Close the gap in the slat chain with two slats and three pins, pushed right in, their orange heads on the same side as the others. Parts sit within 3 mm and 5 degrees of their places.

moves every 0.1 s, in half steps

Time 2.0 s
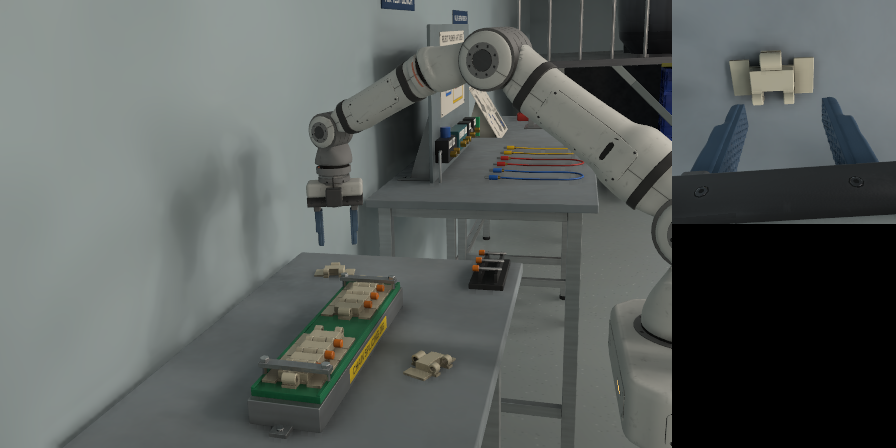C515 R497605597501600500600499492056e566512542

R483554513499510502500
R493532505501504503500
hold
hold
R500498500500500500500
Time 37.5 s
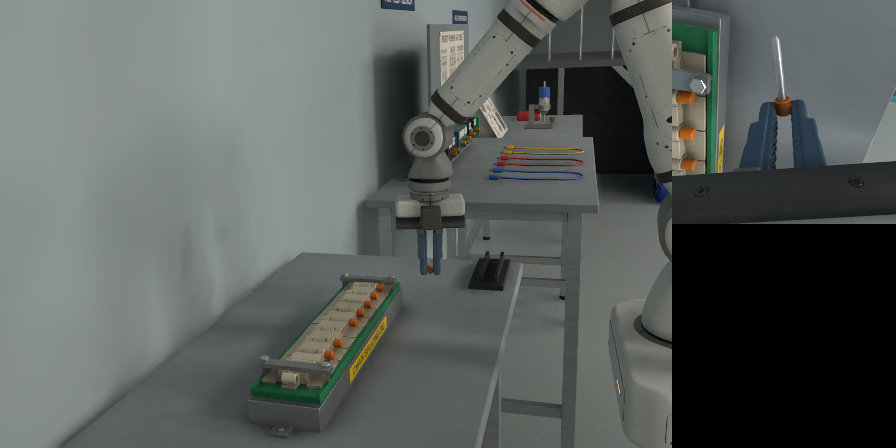C515 R535599529500600501600500501010e600477505

R435500378498398499500
R436502376498398499500
R436502376499398502500
R435504378499400502500
R441510391498410499500
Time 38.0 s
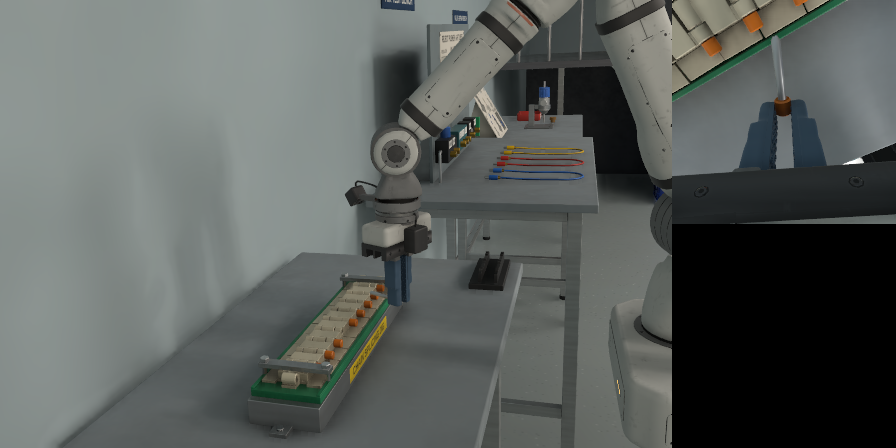C515 R518599498500600501562500578010e591479495

R450518408498424499500
R465524438497448501500
R480526463499470502500
R491518483500488500500
R497508494500496500500
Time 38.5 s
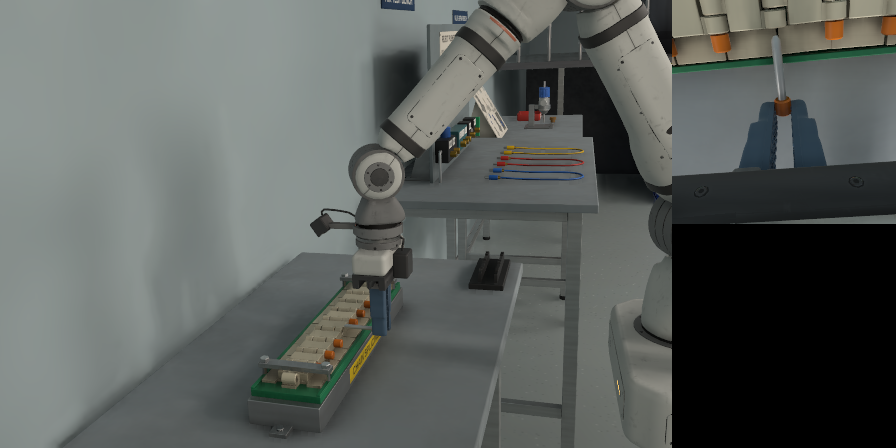C515 R512604486500600500533500594010e582483490

hold
hold
R501506503
R501514503
R498514503
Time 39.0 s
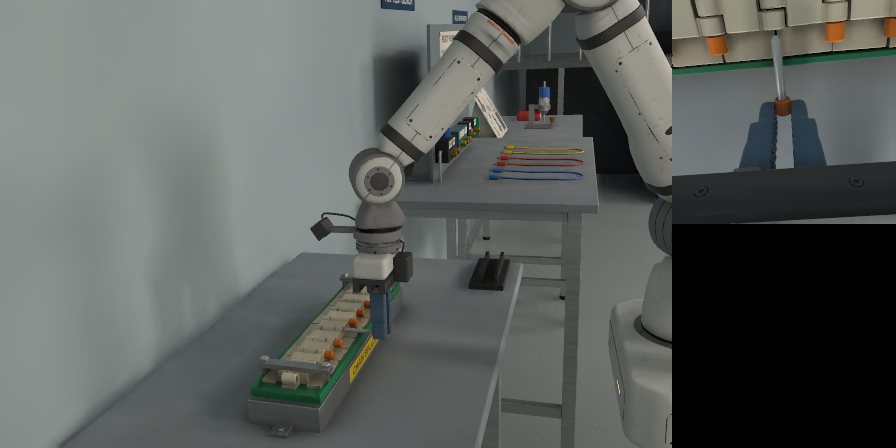C515 R512606487500600500533500594010e581484490

R494508503
R486502504
R483500506
R474500508
R468500511
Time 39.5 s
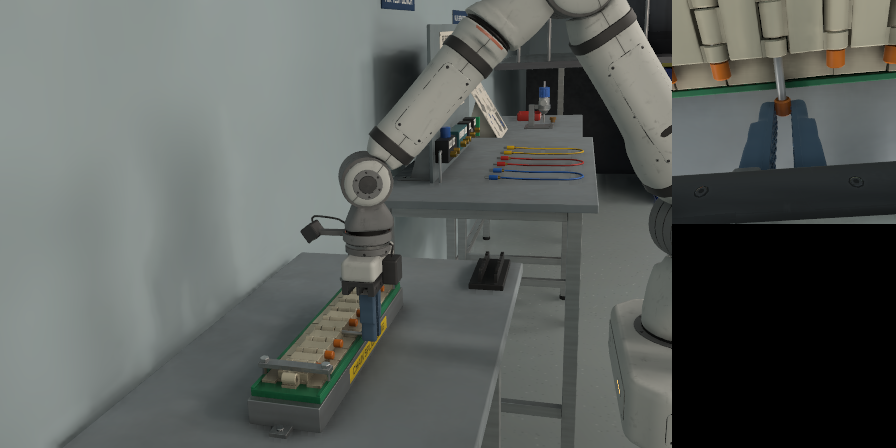C515 R508607488500600500533500594010e578486491

R462498513
R467498513
R476500509
R484500504
R492500502
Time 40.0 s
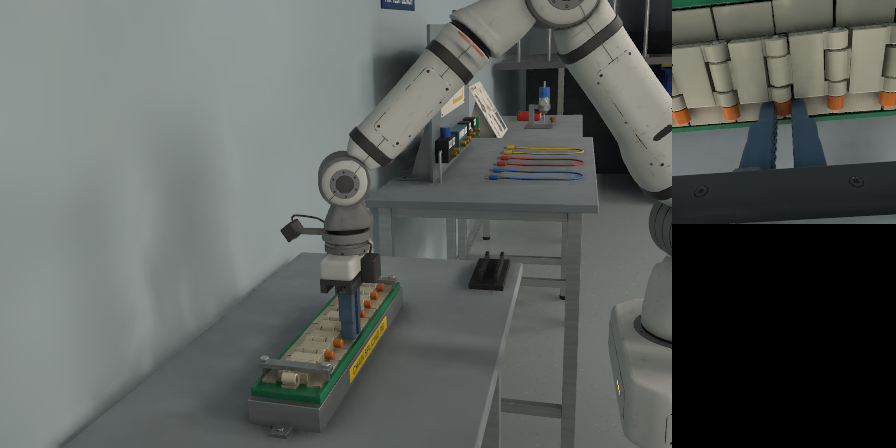C515 R501607490500600500533500594010e573489492

hold
hold
R497500501500500500510
hold
hold
hold
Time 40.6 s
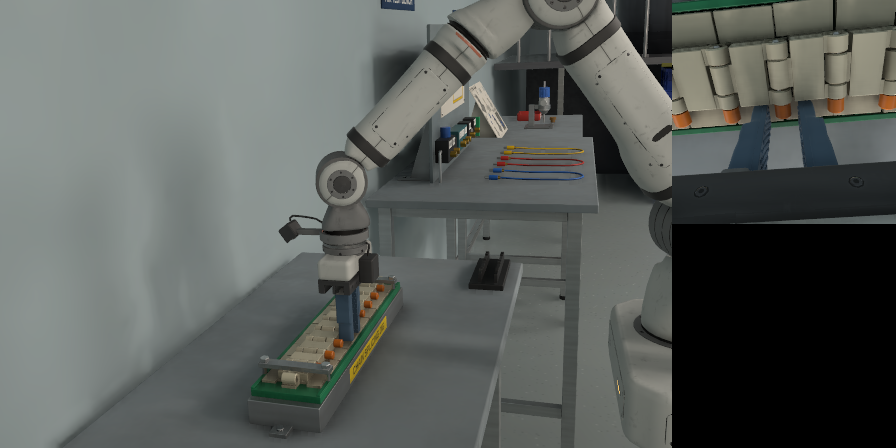C515 R501607491500600500533500594020e573489492

hold
hold
R502484501
R503456499
R512422495499500502540
R529396489500500500540
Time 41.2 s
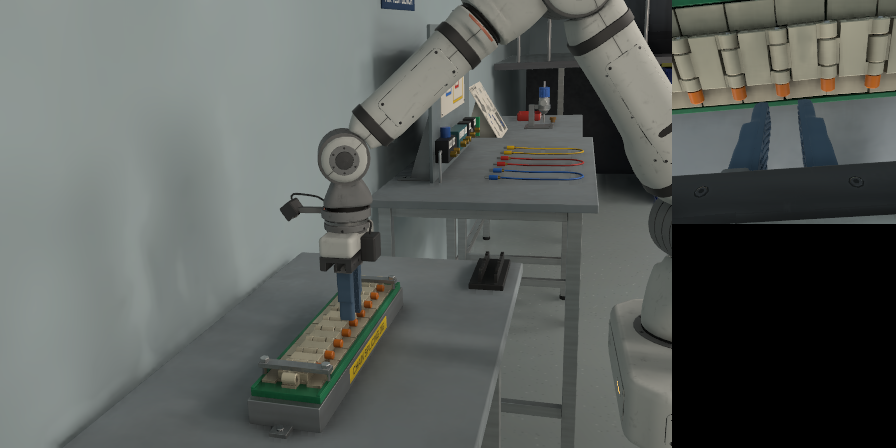C515 R502596490500600500533500594025e578486492

R538398487500500500540
R532422489500500500540
R520456493500500500537
R508482498
hold
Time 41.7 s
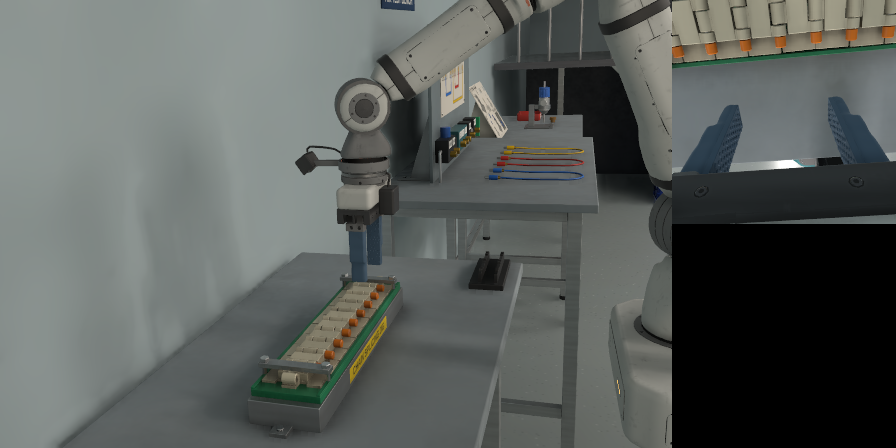C515 R508582488499600500533500594070e591479491

hold
hold
hold
hold
hold
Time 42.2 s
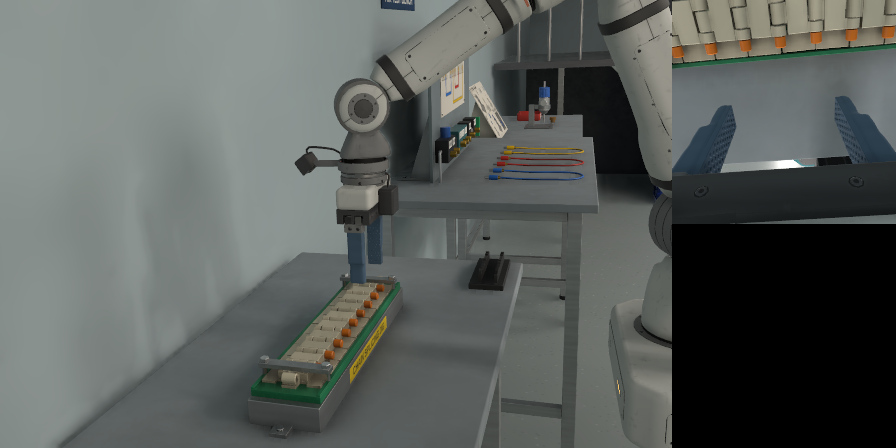C515 R508582488500600500533500594075e591479491

hold
hold
hold
hold
hold
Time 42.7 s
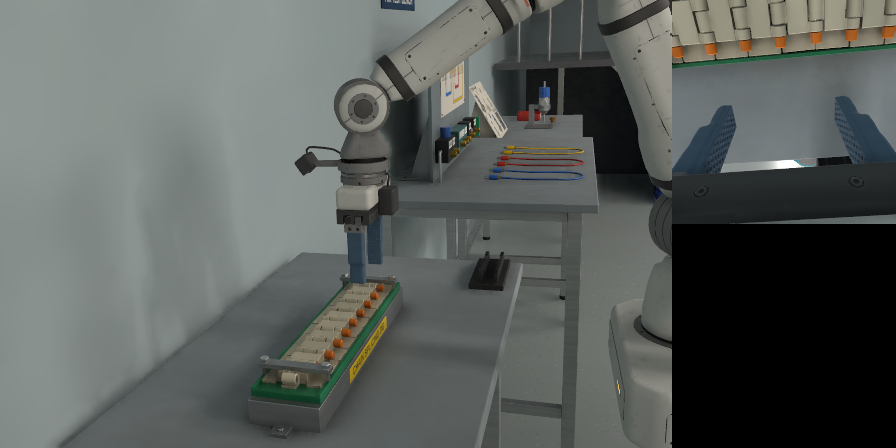C515 R508582488500600500533500594075e591479491

done
